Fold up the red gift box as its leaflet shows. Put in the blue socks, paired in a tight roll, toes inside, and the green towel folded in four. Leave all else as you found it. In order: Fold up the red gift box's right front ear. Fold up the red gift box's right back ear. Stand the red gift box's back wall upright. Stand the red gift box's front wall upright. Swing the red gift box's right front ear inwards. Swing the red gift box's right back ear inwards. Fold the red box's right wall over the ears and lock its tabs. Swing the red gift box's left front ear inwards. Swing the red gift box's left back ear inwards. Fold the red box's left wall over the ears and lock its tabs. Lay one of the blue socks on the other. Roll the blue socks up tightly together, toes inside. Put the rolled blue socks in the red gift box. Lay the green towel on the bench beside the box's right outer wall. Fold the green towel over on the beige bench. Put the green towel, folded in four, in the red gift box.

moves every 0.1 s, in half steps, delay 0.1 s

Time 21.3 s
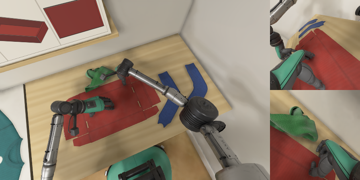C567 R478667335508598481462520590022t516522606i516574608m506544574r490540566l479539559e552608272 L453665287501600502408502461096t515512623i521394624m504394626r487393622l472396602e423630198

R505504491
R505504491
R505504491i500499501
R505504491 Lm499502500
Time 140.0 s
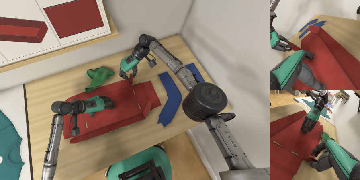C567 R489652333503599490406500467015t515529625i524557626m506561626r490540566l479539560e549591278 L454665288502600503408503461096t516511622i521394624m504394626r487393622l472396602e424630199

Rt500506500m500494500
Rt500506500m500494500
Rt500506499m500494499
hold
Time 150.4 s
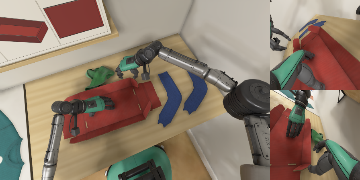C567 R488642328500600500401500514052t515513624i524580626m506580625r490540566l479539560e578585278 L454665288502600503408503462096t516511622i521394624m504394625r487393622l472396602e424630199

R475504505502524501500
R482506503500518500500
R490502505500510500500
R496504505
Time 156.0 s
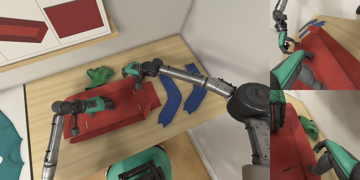C567 R491660334492600505414491551052t515514624i524580626m506580625r490540566l479539560e582589276 L454665288502600503408503462096t516511622i521394624m504394625r487393622l472396602e424629199

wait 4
Lm498507503
hold
hold
hold
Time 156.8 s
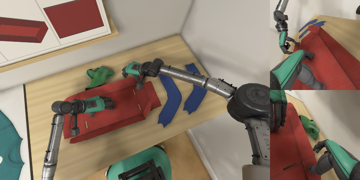C567 R491660334492600505414491550052t515513624i524580626m506580625r490540566l479539560e582589276 L454665288502600503408503462096t516511622i521394624m504394625r487393622l472396602e424629199

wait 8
Lm499506502
hold
hold
Rt500501500
hold
hold
hold
Rt499501500
hold
hold
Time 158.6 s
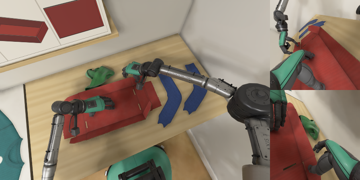C567 R491660334492600505414491550052t515513624i524580626m506580625r490540566l479539560e582589276 L454665288502600503408503462096t516511622i521394624m504394625r487393622l472396602e424629199

R502506501498498499500
R504506498498494499500
R505504497498486499500
R506498500499476502500
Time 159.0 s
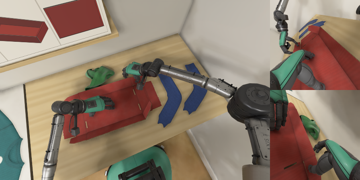C567 R492660334493600505413491549052t515514624i524580626m506580625r490540566l479539560e582589276 L454665288502600503408503462096t516511622i521394624m504394625r487393622l472396602e424629199

R506494500499470502500
R506492500499466502500
R504492498497466500500t500499500i500498500
R503492497497468500500
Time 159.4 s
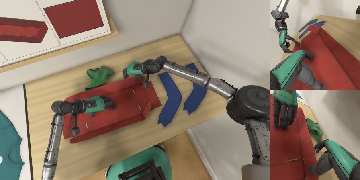C567 R493659333492600503405491531052t515514624i523582626m506580625r490540566l479539560e583591276 L454665288502600503408503462096t516511622i521394624m504394625r487393622l472396602e424629199

R502494494498472499500i501497500
R504496493500474500500i501496500 Lm498506503
R504500490500476500500
R505502488497478500500
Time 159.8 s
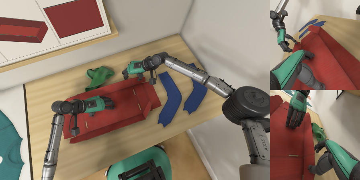C567 R494656332491600502401491512053t515513624i523582626m506580625r490540566l479539560e581593276 L454665288502600503408503462096t516511622i521394624m504394625r487393622l472396602e424629199

R505504488498482499500i502495500
R505506486498486499500
R506508484t500501500i502495499
R506508481i502494499e515492498
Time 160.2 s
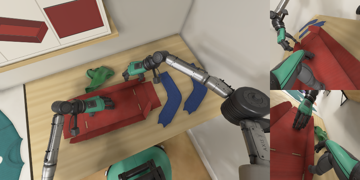C567 R495655330490600501400490500053t515513624i523582625m506580625r490540566l479539560e581594275 L454665288502600503408503462096t516511622i521394624m504393625r487393622l472396602e424629199

R507510483
R507508483
R507510483i502495500 Lm498506502
R507510483
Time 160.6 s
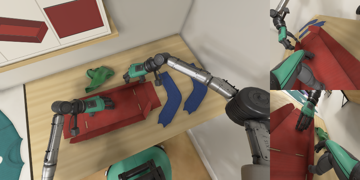C567 R496655327490600500400490499052t515513625i523581625m506580625r490540566l479539560e584593275 L454665288502600503408503462096t516511622i521394624m504393625r487393622l472396602e424629199

R508512485
R506514487
R506514487i502495501
R505514488
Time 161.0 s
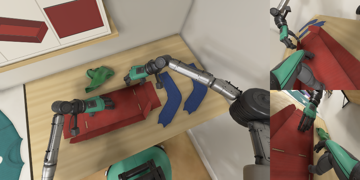C567 R497656324490599501401490499052t515514624i523581625m506580625r490540566l479539560e587593274 L454665288502600503408503462096t516511622i521394624m504393625r487393622l472396602e424629199

hold
hold
R501510498
Ri502495499
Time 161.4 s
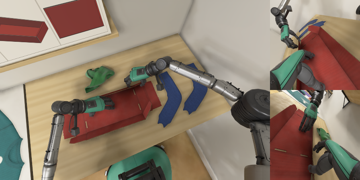C567 R497656323490599500401490499052t515514624i524580626m506580625r490540566l479539560e588593273 L454665288502600503408503462096t516511622i521394624m504393625r487393622l472396602e424629199

Rt500499500
hold
hold
hold
hold
